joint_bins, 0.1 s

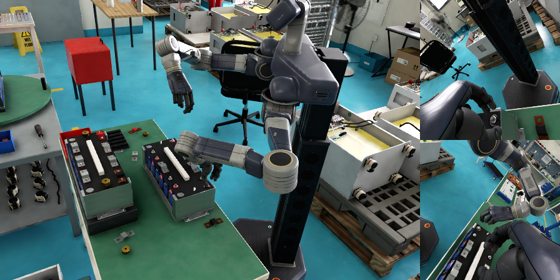R joints 6 90 -62 69 112 -96 -52, 416 71 345, -2 -2 -100, -54 84 0, 29, tips 16 25 124, 24 69 125, 6 69 125, -10 40 66, -22 39 60. L joints 81 85 -98 105 120 -91 -102, 296 284 170, 0 0 -100, 56 83 0, 29, tips 15 -25 124, 23 -69 125, 6 -69 125, -10 -40 66, -21 -39 59. Torso joints 611. Base. Camera 290 1222 962, 1 -83 -55, -100 -5 6

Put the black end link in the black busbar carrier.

128 128 128 128 128 128 128 77 128 128 128 128 128 128 128 128 128 128 128 128 128 128 128 128 124 118 124 116 123 101 76 128 128 128 128 128 128 128 128 128 128 128 128 128 128 128 128 128 128 128
